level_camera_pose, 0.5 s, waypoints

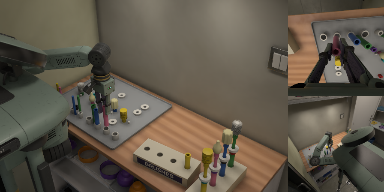R -171 862 1162, 0 100 0, -69 0 72, 17. Base. Camera 993, -1 57 82, 100 2 0
R457715540500600500431500572017 B500500500

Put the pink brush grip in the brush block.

R476709526500600500431500572000
